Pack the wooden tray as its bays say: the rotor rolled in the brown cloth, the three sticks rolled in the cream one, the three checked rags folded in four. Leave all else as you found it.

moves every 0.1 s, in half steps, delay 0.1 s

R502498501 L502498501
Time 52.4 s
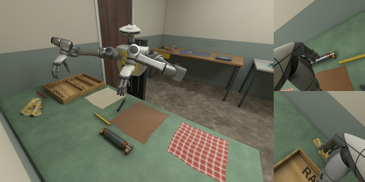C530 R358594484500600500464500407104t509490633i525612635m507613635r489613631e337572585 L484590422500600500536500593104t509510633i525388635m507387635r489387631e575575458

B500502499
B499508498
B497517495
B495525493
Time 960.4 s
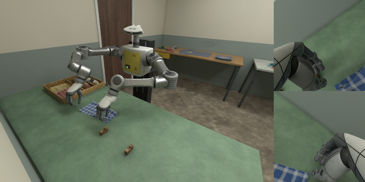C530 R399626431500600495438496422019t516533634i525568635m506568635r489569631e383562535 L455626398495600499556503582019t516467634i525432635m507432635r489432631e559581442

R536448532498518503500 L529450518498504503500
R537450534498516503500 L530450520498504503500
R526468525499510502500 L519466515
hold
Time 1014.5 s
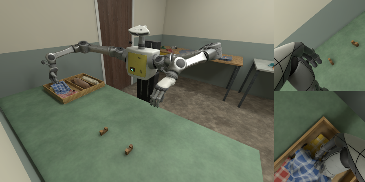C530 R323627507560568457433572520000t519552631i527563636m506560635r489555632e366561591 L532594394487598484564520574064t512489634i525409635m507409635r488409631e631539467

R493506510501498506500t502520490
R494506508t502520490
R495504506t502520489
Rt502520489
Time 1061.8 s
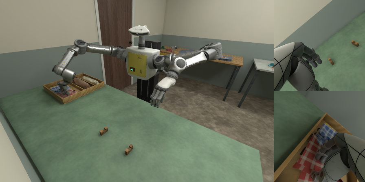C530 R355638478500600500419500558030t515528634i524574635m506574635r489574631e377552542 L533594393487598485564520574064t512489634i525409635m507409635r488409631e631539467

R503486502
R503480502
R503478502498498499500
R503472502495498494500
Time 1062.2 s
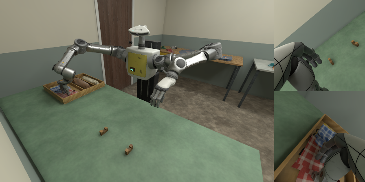C530 R355635478500600500418500558030t515528634i524574635m506574635r489574631e377550542 L532595393487598485564520574064t512489634i525409635m507409635r488409631e631539467

R508468503495498491500
R509466505493498490500
R512462504493498490500
R514458505493498490500
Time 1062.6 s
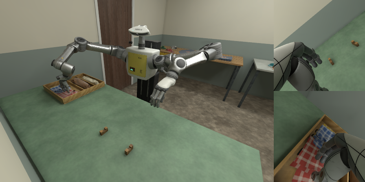C530 R357629478507600496418508556030t515528634i524574635m506574635r489574631e376547546 L532594393487598485564520574064t512489634i525409635m507409635r488409631e631539467

R516458505491498488500
R518456506491498488500
R518456506493498490500t500499500i500501500m500501500r500501500
R518456506493498490500t500497500i500503500m500503500r500503500
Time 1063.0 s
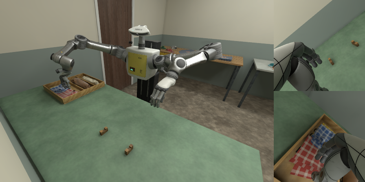C530 R361620479515598490418517554030t515528634i524574635m506574635r489574631e375543553 L532594393487598485564520574064t512489634i525409635m507409635r488409631e631539467

R521456506493498487500t500499500i500501500m500501500r500501500
R522456507493498487500t499497500i500503500m500503500r500504500
R526454505493498487500t500499500i500501500m500501500r500501500
R528452506493498487500t499496500i500504500m500504500r500504500
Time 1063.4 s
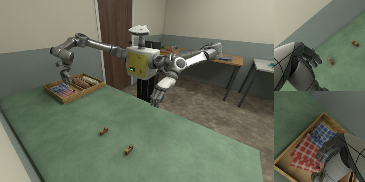C530 R366611479523596485419527552036t514525634i525577635m506577635r489578631e374540558 L532594393487598485564520574064t512489634i525409635m507409635r488409631e631539467

R531450506491498488500t500499500i500501500m500501500r500501500
R532452507491498488500t499496500i500503500m500503500r500503500
R535452507493496487500t499494500i500506500m500506500r500506500
R524466506t499493500i500507500m500507500r500507500
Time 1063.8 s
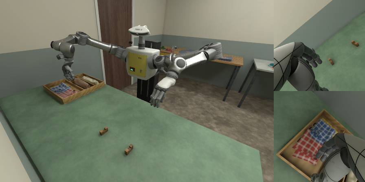C530 R373600480531593480421537549042t514522634i525580635m507580635r489581631e374537563 L533594394487598485564520574064t512489634i525409635m507409635r488409631e631539467

Rm500504500
hold
hold
R475524503504502505500t500502500i500499500m500499500r500499500
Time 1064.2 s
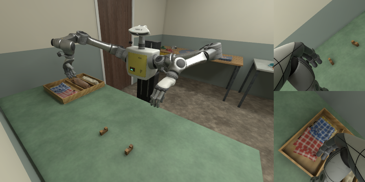C530 R376597480534592480422540548053t513516634i525586635m507585635r489586631e374535565 L532595393487598485564520574064t512489634i525409635m507409635r488409631e631539467

R449548504509504512500t501505500i500498500r500496500
R438558502509504515500t501514498i500494499m500497499e501516473
R440556502509502517500t500503500i500498500m500497500r500498500
R446550504509502517500t499500500m500499500r500497500
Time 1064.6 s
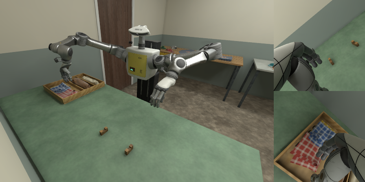C530 R365607480526595484420531551041t514525633i525582635m507583635r489583631e374538562 L532595393487598485564520574064t512489634i525409635m507409635r488409631e631539467

R452548503509504517500t500504499i500496500m500498500r500495500
R456548501509504517500t500499500i500499500m500499500r500499500
R459546501511504516500t500501500i500496500m500496500r500498500
R466542502511502516500t500500501i500496500m500496500r500497500
